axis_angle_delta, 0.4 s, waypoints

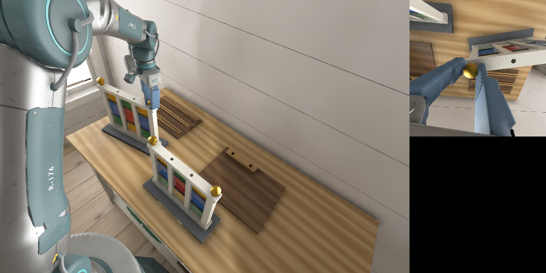R 554 274 1014, 0 0 -100, 30 95 0, 26. Base. Camera 141 -202 1500, 60 32 -73, 56 -82 11

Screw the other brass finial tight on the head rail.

position: 0.6 -0.6 0.1; rotation: 0.01 -0.01 -1.00 38.5; gripper: 0.0
base: 0.0 0.0 0.0
